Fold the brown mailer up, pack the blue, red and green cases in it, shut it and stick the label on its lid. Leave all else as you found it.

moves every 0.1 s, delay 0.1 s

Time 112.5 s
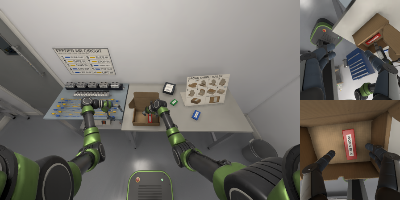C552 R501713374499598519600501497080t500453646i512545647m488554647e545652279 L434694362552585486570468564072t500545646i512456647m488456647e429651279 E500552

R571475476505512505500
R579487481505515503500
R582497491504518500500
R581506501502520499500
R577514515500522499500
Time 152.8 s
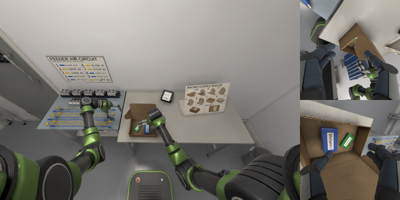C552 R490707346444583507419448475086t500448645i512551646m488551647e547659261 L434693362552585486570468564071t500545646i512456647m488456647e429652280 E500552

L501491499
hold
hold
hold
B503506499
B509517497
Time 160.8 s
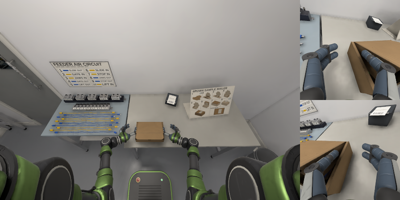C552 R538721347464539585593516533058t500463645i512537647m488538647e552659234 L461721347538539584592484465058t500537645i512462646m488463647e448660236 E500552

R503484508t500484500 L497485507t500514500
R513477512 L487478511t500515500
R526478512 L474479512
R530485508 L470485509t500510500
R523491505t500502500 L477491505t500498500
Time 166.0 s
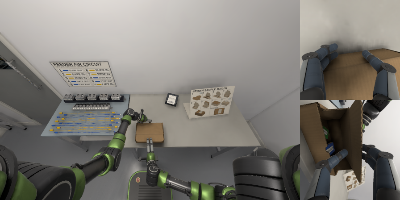C552 R499710313491513599498401513025t500487646i512529647m488527647e581656236 L490733366524595521597479485060t500539645i512462646m488462647e449654276 E500552

R500528492509499501500t500505500
R500528493509500501500t500505500
R500528495509500501500t500505498i500495499m500494499
R500529496510500501500t500512493i500488497m500487496 Lt500500501
R499524497508500501500t500519487i500481494m500480493
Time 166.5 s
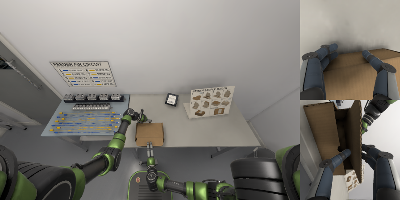C552 R499722310490497599500400497015t500495645i512527646m488526647e573658240 L490733366524595521597479485060t500539645i512462646m488462647e449654276 E500552

Rt500517488i500482494m500481493
R500506498t500513492i500486495m500484494
Rt500512494i500487496m500484495 Lt500500499
hold
Rt500513493i500487496
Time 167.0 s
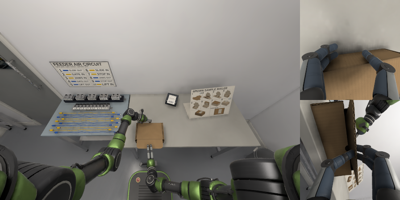C552 R499727310490492599501400492000t500504640i512518644m488518645e569659241 L490733366524595521597479485060t500539646i512462646m488462647e449654276 E500552

R500501499t500513492i500486495m500483494
R500505500501500500500t500514492i500485495
R500509501
R500512502502500500500
R500513503502500500500
R500513503
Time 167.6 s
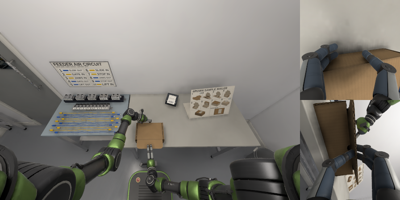C552 R499729310490490599501400490000t500504640i512518645m488518645e567659242 L490733366524595521597479485060t500539645i512462646m488462647e449654277 E500552

R500514504501500500500
R500514505
R500514507m500481493
R500514509
R500513510 Lm500499499
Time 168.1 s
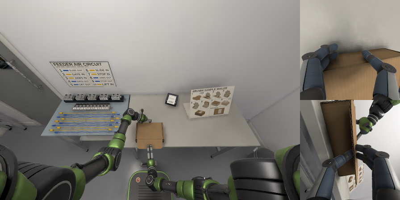C552 R499734312490487599501401487000t500504641i512519645m488520645e561660243 L490733367524595521597479485060t500539645i512462646m488462647e449654277 E500552

R500510511
R500505512t500516489
R500496511 Lm500499500
R500486510
R500478510497500501500 Lt500503500
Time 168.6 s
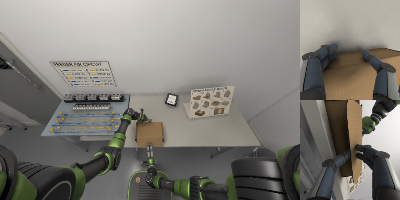C552 R499737315490487599500401487002t500501643i512519645m488521645e557660244 L490732368524595522597479486059t500537645i512462646m488461646e449654278 E500552

R499473510496500501500t500517487m500482494
R499472511495500501500
R499472512495500500500 Lt500504501m500501501
R499473514494500500500
R499474515494500500500 Lt500505500
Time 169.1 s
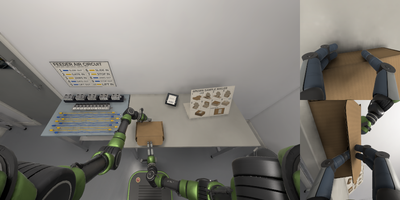C552 R499727316490490599500401490001t500501642i512518644m488519645e567659240 L490732368524595522597479486059t500537645i512462646m488461646e449654278 E500552

R499475517494500500500 Lm500502500
R499475518494500500500
R499476518493500500500 Lm500502500
R499478518493500500500 Lt500505500m500502500
R499485514
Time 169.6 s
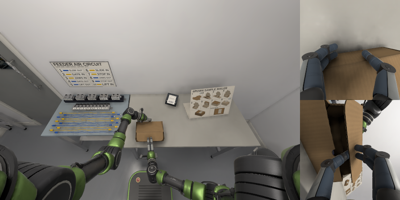C552 R499716322490496599500400496003t500500643i512519644m488520645e574658236 L490732368524595521597478486060t500539646i512462646m488461647e449654278 E500552

Lm500502499
hold
Lm500502500
hold
hold
R500504504497499501500t500516490i500486496m500483495
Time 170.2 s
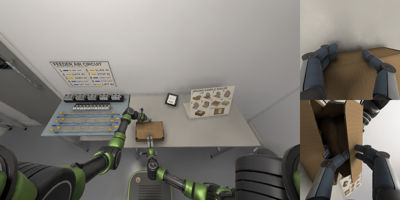C552 R499713324490498599499400498003t500500643i512519644m488520645e574658235 L490732368524595521597478486060t500539646i512462646m488462647e449654278 E500552

R500506506496499501500t500502497i500492499m500490498
R501508507496498500500t500485502i500500502m500498501
R501509508495498500500t500480502i500502502m500501502 Lm500501500
R501511512492498499500t500482501i500503503
R500511516489499499500t500487501i500503502m500500502
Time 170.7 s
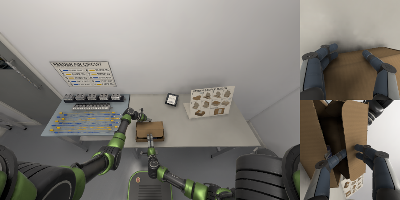C552 R500715326488501599499400500021t500483645i512520646m488522646e574658234 L490732367524595521597478486061t500540645i512462646m488463647e449654277 E500552

R499510521487499499500t500496500i500501500
R499508522486500499500t500501500
R499505517m500496500
R499502511494500500500t500502500i500498500m500496499 Lt500502500m500499500
R500502506t500504499i500495499m500494498
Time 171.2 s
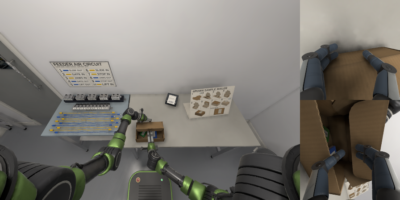C552 R499719333488517598498401517024t500480645i512521646m488520647e569658234 L490732367524595521597478486061t500541645i512462646m488463647e449654277 E500552

Rm500496499
Rt500501500i500498500m500499500 Lt500501500
Rt500498501i500501501m500502501
R501497493498500500500t500496501i500502500m500503501
R501492477493500499500t500492501i500506500m500507501
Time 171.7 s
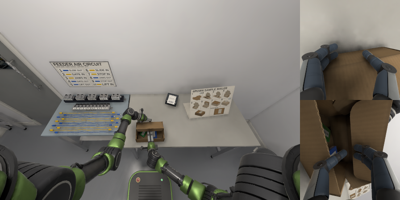C552 R499720333488519598498402518016t500484644i512518646m488516645e569658234 L490732367524595521597478486061t500540645i512462646m488462647e449654277 E500552

R501486461487500498500t500488501i500509500m500511501 L501502496500501501500
R501479451483499498500t500489501i500510501m500512501 Lt500500501
R501475450481500497500m500511501
R500473453480500497500m500508501
R498466472478500496500t500499500m500503500 Lt500499500
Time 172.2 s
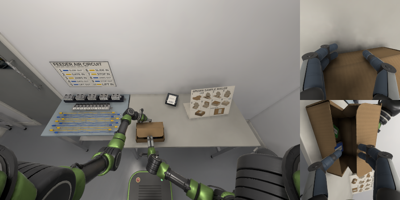C552 R500714317489538592495407537041t500470646i512528647m488529646e577656231 L490732367524595521597478486061t500540646i512462646m488462647e449654277 E500552

R494456500476501496500m500499500 L500502497
R492449528477501497500
R491448547481500499500
R493457546486499500500
R496472531 Lt500499500
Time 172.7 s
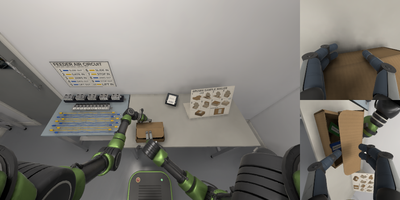C552 R498697322491564577492423563042t500470646i512529647m488529647e569658233 L490732367524595521597478486061t500540646i512462646m488462647e449654277 E500552

hold
hold
hold
Lt500498500
hold
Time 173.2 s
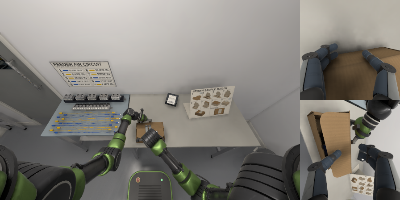C552 R497692327491567573492426567042t500470646i512529647m488529647e561660238 L490732366524595521597479486060t500539646i512462646m488462647e449654276 E500552

hold
R499500500
hold
R499500499
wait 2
R501506505498499500500
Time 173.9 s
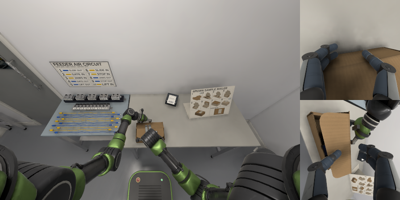C552 R497692327491567574492426567042t500470646i512529647m488529647e560660239 L490732366524595521597479486060t500539646i512462646m488462647e449654276 E500552

R502512511496499499500
R502519510494499499500
R501522505493500499500
R500525501493500499500
R500526501493500499500 Lt500500499
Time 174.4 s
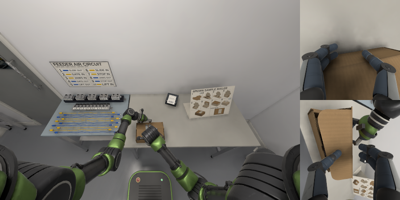C552 R497698330491572569491431571042t500470645i512529647m488529647e558660241 L490732366524595521597479486059t500539646i512462646m488462647e449654276 E500552

R500527503493500499500
R500527504492500499500
R500527505492500499500
R500527504492500499500 Lt500500501
R500527503493500499500
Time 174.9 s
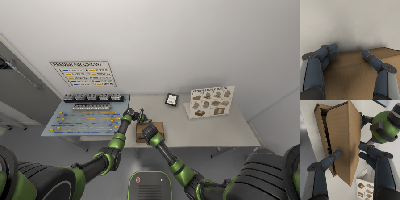C552 R497711331492580559490440579043t500469645i512529647m488529647e554660245 L490732366524595521597479486060t500539645i512462646m488462647e449654276 E500552

R500526501495500500500
R500519501497500500500
hold
hold
Rt500502500
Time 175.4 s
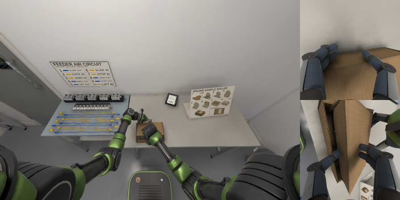C552 R497718332493583555489444582044t500469646i512529647m488529647e553660247 L490732366524595521597479486060t500539646i512462646m488462647e449654276 E500552

hold
Rt500503500
R500501498496500499500i500499499
R500502494489500499500
R500505490483500498500
R501507487480500497500
R501511486481500497500i500499500
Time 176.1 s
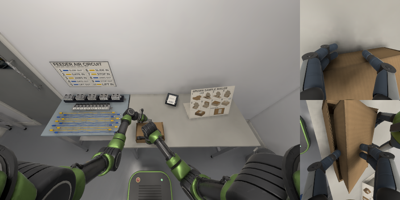C552 R497719330494589545489455588046t500469646i512532646m488531647e549659252 L490732366524595521597479486060t500539646i512462646m488462647e449654276 E500552

R501515487484500498500t500505499i500496500m500495499
R500518490489500499500t500505499i500495500
R501519493493500499500t500498500i500497500m500497500
R500516496
hold
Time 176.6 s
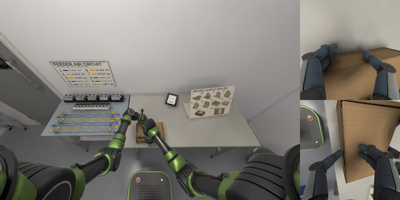C552 R497726325496596528488472595040t500472645i512529647m488529647e547659256 L490733366524595521597479485060t500539646i512462646m488462647e449654276 E500552

Ri500499500
hold
hold
R504487498505500501500t500502500m500498500 Lt500501500
R508472501512501501500t500511498i500492499m500492499
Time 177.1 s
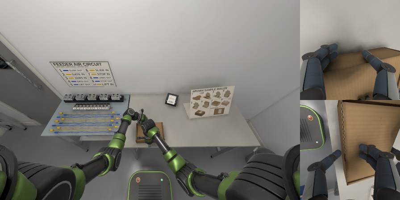C552 R497726326496596529488471595043t500470645i512530646m488530646e547659256 L490733366524595521597479485059t500539646i512462646m488462647e449654277 E500552

R519467520517505500500t500520493i500485496m500485496
R529474539519509498500t500524491i500481495m500481495
R537484556519513497500t500493502i500504501m500504501
R540489563519514496500i500510503m500510503
R541490566519514496500
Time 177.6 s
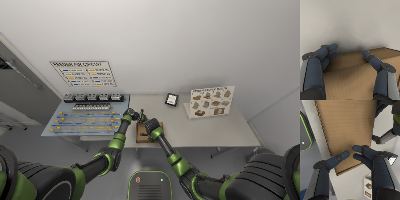C552 R507717339502587550497450587017t500484642i512518644m488518644e550659253 L490733366524595521597479485060t500539646i512462646m488462647e449654276 E500552

R541490567520513496500
R541489567520512497500
R542490566520511497500 L500497500
R542489566520510497500 L499488509500499500500
R542489566520509497500 L499475519500497500500
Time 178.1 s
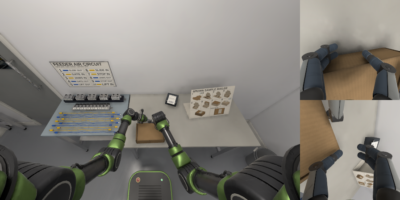C552 R524713366516570569508429570036t500473645i512526646m488526646e549658261 L490732366524595521597479485060t500539646i512462646m488462647e449654276 E500552

R542489567519509498500 L499456523502498499500
R542489567519508499500 L500443521504500498500
R542489567518508499500 L500453513
R540489563516507500500 L500472505
R529492545511505500500
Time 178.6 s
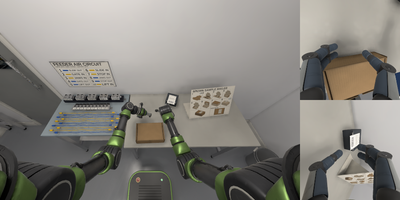C552 R541708394526550582513414549036t500473645i512526646m488526646e548654274 L490716373525594524597478486060t500539646i512462646m488462647e449653277 E500552

R516495524
R506498508503501500500
R501498501
hold
hold
